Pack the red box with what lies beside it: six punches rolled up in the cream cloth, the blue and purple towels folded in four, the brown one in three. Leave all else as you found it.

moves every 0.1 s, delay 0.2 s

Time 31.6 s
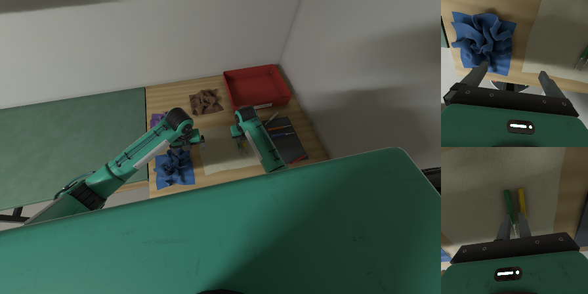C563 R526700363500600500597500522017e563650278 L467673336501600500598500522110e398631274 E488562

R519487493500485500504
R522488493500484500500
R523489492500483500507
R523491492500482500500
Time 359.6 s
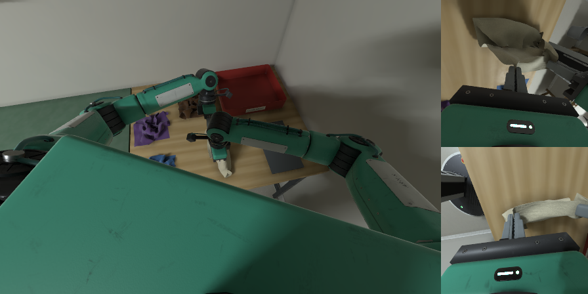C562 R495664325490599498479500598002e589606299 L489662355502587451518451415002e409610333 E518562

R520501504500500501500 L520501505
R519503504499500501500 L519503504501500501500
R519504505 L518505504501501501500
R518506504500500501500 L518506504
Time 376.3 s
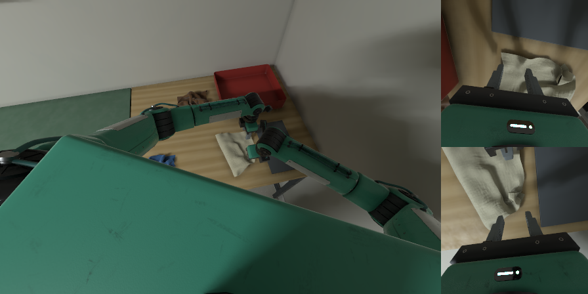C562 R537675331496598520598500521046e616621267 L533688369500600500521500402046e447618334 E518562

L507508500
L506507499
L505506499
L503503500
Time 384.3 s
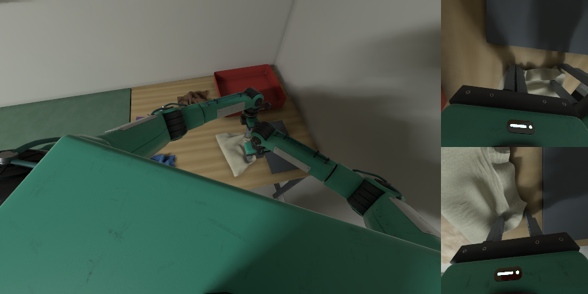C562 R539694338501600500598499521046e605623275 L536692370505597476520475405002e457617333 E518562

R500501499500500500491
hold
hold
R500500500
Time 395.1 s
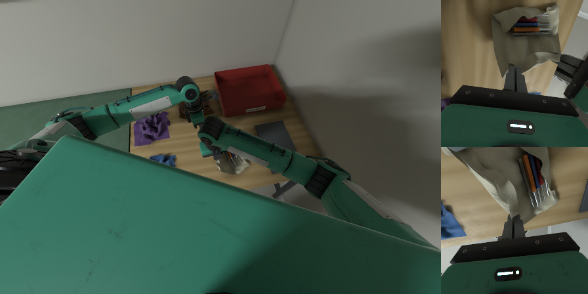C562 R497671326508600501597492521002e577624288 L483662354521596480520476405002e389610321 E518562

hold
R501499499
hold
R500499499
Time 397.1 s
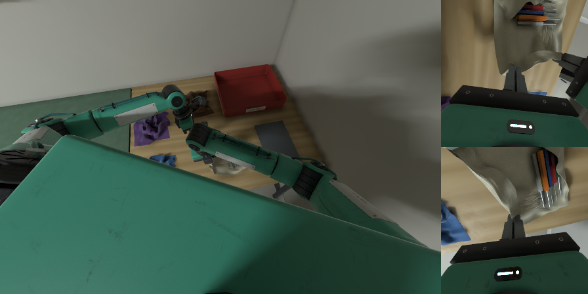C562 R489676325513599503597487521002e568625288 L473669353529594483520476405002e379607313 E518562

R492509499501500498500 L491511499502499497500
R491509499501500498500 L491511499501499496500
R491509499501500498500e486498503 L491511499501499496500
R491509500500500498500e486497503 L491511500502499497500
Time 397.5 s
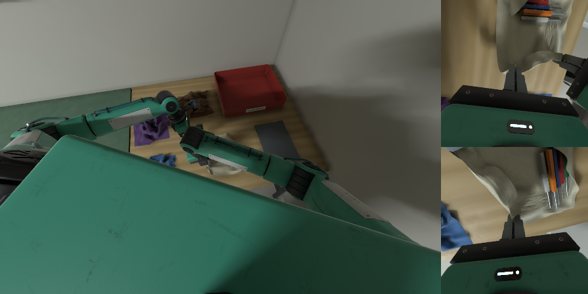C562 R485680325516599503597484521002e563626288 L470673353533593485520477405002e375606310 E518562

R491509500501500497500 L492512499501499497500
R491509499 L492512499501499496500
R491508499501500498500 L492512499501499496500
R491506500501500498500 L492511500502499497500
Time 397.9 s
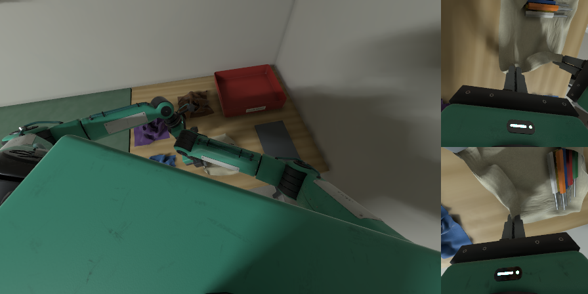C562 R481685325520598504596480521002e557625289 L466679353539591487520477405002e372606306 E518562

R494504500 L492510500502499497500
R498502499 L491509500501499497500
R500499499500500500500 L495505499
hold
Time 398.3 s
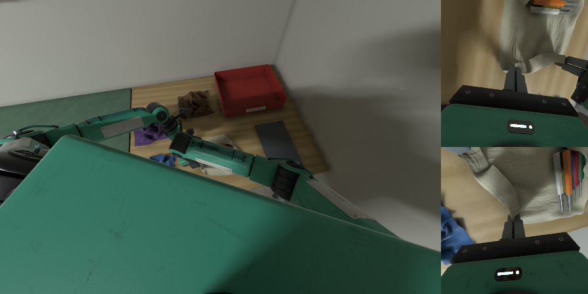C562 R478688326522597505595477520002e552625289 L462684354544589489520478405002e370606303 E518562

L500499499
hold
hold
hold
hold
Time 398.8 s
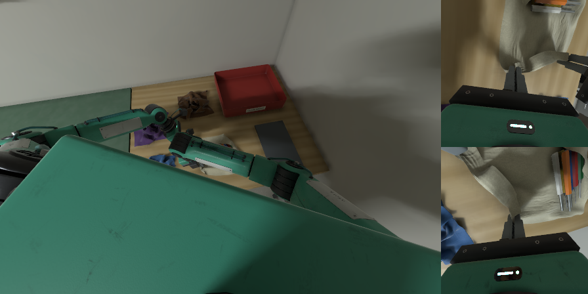C562 R478688326522597505595477520002e552625289 L461685354545589489521478405002e369606302 E518562

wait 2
R499500499499500501500 L500500499501500500500
R497501499499500503500 L498501499
R495501499499500505500 L497502499500500499500
R494502499499500506500 L496503500500500499500
R493502499499500507500 L496503500501500499500
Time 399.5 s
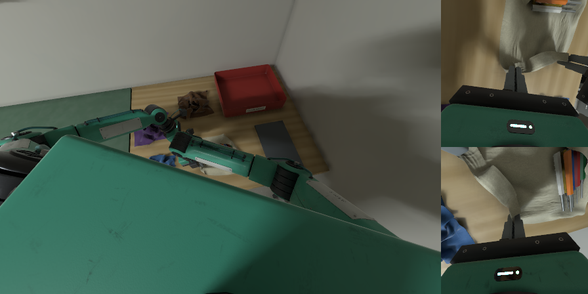C562 R477688326520598504596479520002e552625288 L461686354545589490520479404002e369606301 E518562

R492502499499500507500 L495503500501500499500
R492502499499500508500 L495503500501499499500
R492503499499500508500 L495503500501499499500
R493503499499500507500 L495503500501500499500
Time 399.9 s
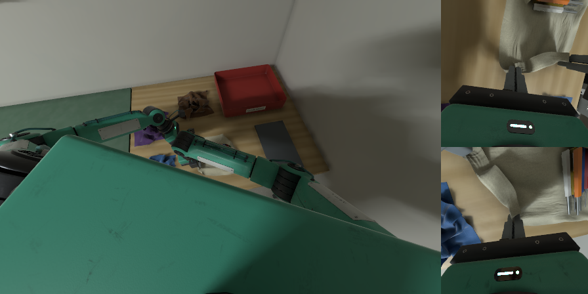C562 R474689326511599502597489521002e553627287 L459687354547588491520479404002e369606300 E518562

R493502499499500506500 L495503500501500499500
R494501499499500506500 L496502500500500499500
R496501499499500505500 L498501499500500499500
R498500499 L499500499
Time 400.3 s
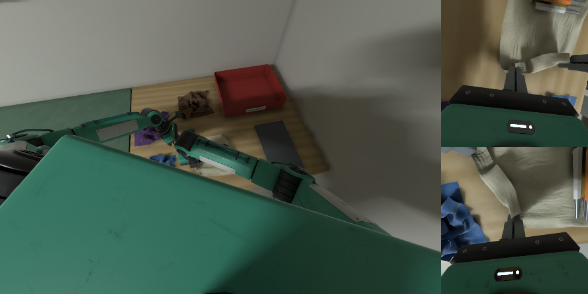C562 R470691326501600500598499521002e554628285 L457689354549587492520480404002e368605299 E518562

hold
hold
hold
hold
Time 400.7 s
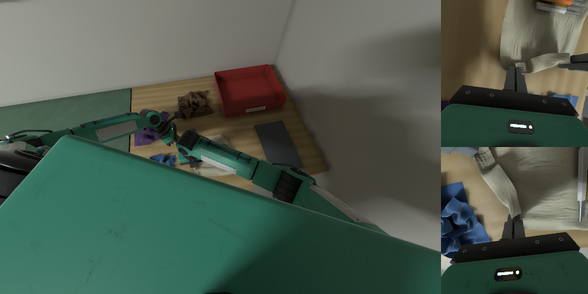C562 R469691326497600499598503521002e554629285 L456690355550586492520479404002e367605299 E518562

R499498498500500500510 L500498499500500500510
R498497498500500500526 L498497498500500500526
R497494497 L496494498
R498491496 L496491498
R499488496 L497488498500500501500
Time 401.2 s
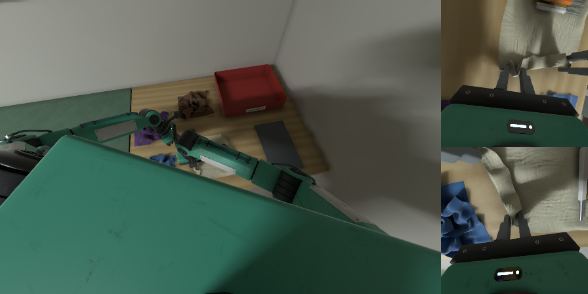C562 R469691326497600499598503521027e554629285 L456690355550586492520479404028e367605299 E518562

R502487497 L499487499500500503500
R504486498e505496506 L502485500500501504500
R506484498500500500503 L505484500500501503503
R510482497 L508483502500501504500
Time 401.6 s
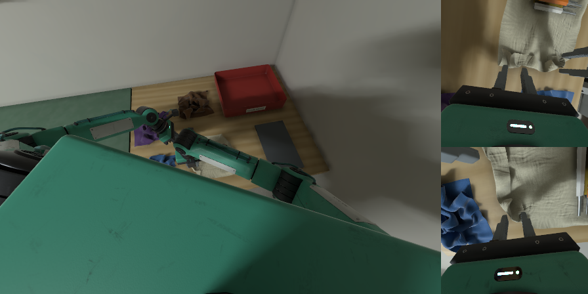C562 R468686325497600499598503521028e554628285 L454685354548587492521480404028e365602299 E518562

R514482496 L511483503500501505500
R518484497500500499500 L515484504500501505500
R521485497 L519485504499501505500
R524487497 L522486505499501506500
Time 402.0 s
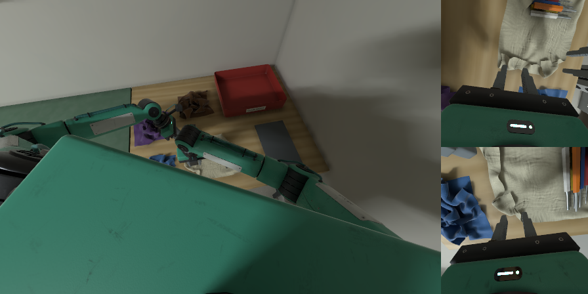C562 R472679324497600499598503521031e559627287 L457679356543590491520481404031e366601302 E518562

R526489497 L524488506500501506503
R528491498500500499503 L525491506500501506500
R529492498 L526493506500501507500
R529494498 L527494506500501507500
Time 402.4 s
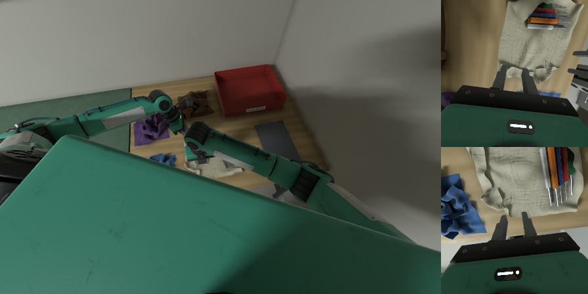C562 R480674323497600499598503521031e568627287 L464674358536593490521482404032e373605308 E518562

R530496497e527497497 L527495506499501506500
R530497498 L527497506499501506500
R530498499501500499503 L528498506500501507503
R529499499 L527499506500501507500
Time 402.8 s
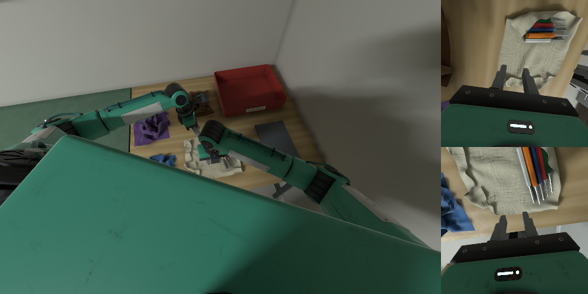C562 R494671322498600499598502521034e579627285 L476671361526596489521483404034e384610316 E518562

R529500499 L526500505500501506504
R528502499 L525501505500501505500
R526503500 L524501504500501505500
R524503500 L522502504500501506500
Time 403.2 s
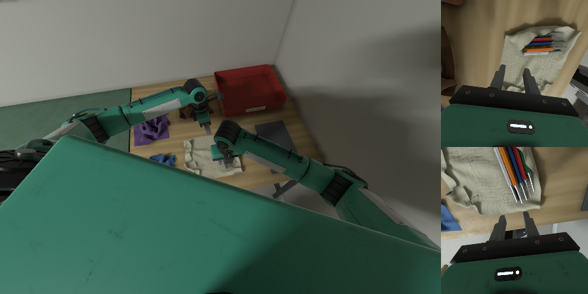C562 R504671323499600500598501521037e590626282 L486671364517598488521484403038e398614324 E518562

R522503500500500499503 L521502504500501505500
R520504500 L519502503500501504500
R518504501 L516502502500501504500
R515504501 L514503501500500503500
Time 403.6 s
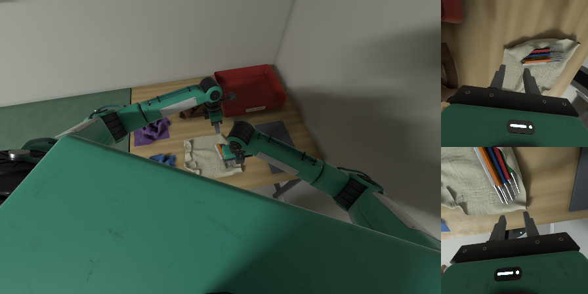C562 R516673323499600500598501521040e597625279 L497672367508599487521485403038e410616329 E518562

R512503500 L511502501500500503500
R507502500 L507501501
R503500499
R500499499
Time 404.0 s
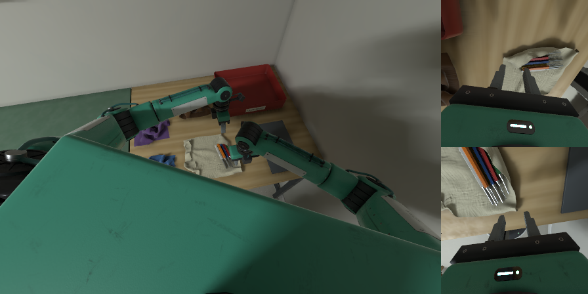C562 R522675324500600500598500521040e602624276 L503674368503599486521486403038e418616332 E518562

hold
hold
hold
L498502496501500500496
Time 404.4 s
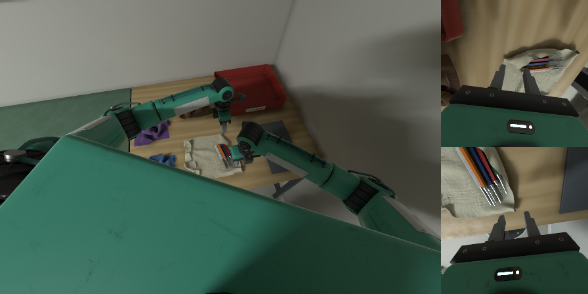C562 R523675324500600500598500521040e603624276 L503674368503599487521486403038e419616332 E518562

L495505494502500500485
L493509492503500501500e493500497
L492512493503500501488
L492515493504500501500
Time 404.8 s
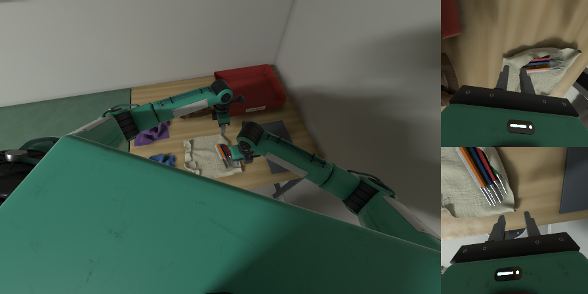C562 R523675324500600500598500521040e603624276 L502676367503599488521488403023e417617331 E518562

L493516492504500501489
L495517493504500501500
L496518494504500501500
L497518495504500501500
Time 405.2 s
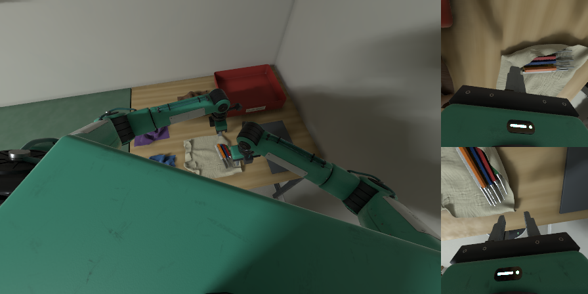C562 R523675324500600500598500521040e603624276 L499683364501600494521494402000e414618329 E518562

L497517496503500501500
L499513498503500500500
L500510498502500500500
L500505498
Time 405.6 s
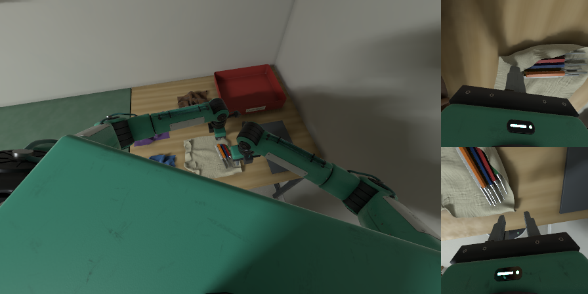C562 R523675324500600500598500521040e603624276 L498690362500600499521499402000e413621326 E518562

hold
L500499499
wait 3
L500500499
hold
L501500499
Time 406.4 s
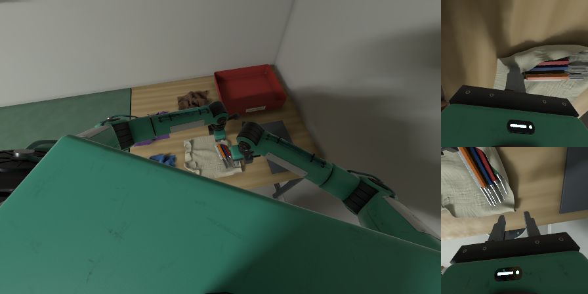C562 R523675324500600500598500521040e603624276 L498693362500600500521500402000e413622325 E518562

L501500499
L501500500
L501500501
L503500504
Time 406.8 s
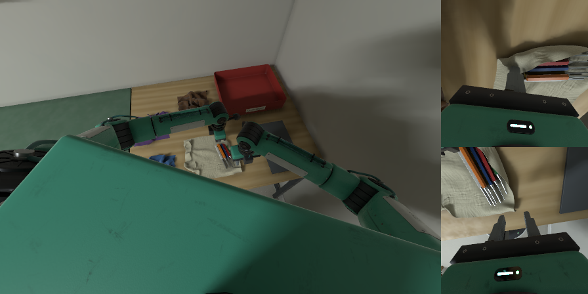C562 R523675324500600500598500521040e603624276 L498693362500600500521500402000e413622325 E518562

L505501505
L506500506
L506500506
L507500506
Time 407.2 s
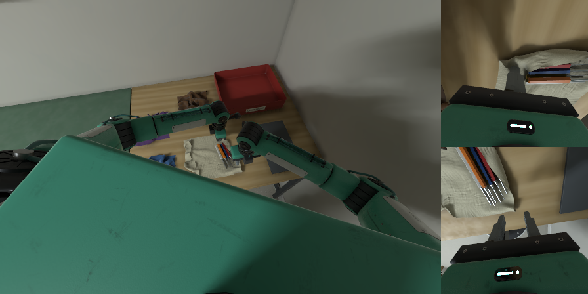C562 R523675324500600500598500521040e603624276 L499693364500600500521500402000e415622326 E518562

L509500505501500500500
L510501506
L510500506
L511500505
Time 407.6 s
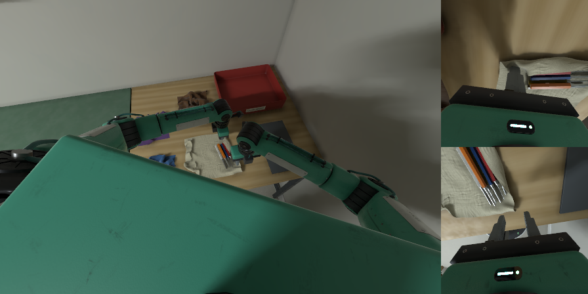C562 R523675324500600500598500521040e603624276 L502694367500600500521500402000e419622327 E518562

L511500504
L511500504
L511500504
L511500503
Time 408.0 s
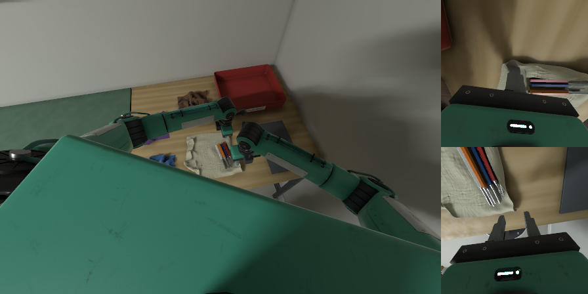C562 R523675324500600500598500521040e603624276 L506694369500600500521500402000e424622328 E518562

L510500503
L509500502
L507500502
L506500501
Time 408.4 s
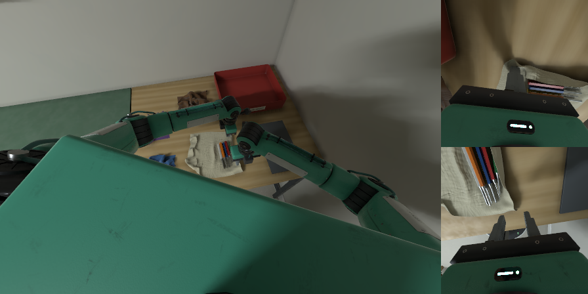C562 R523675324500600500598500521040e603624276 L511694371500600500521500402000e429622329 E518562

L504500501
hold
hold
hold
